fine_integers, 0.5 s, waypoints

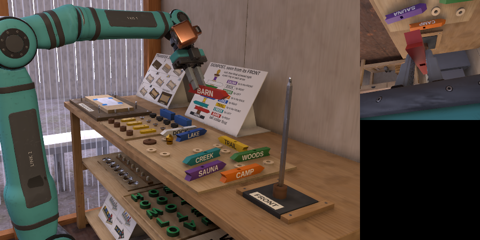R 549 -94 1088, -1 -57 -82, 100 -1 0, 21. Camera -241 -982 1288, 61 75 -26, 78 -62 1
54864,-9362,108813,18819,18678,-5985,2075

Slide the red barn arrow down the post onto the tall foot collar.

54892,-28109,119414,19706,17771,-6443,0
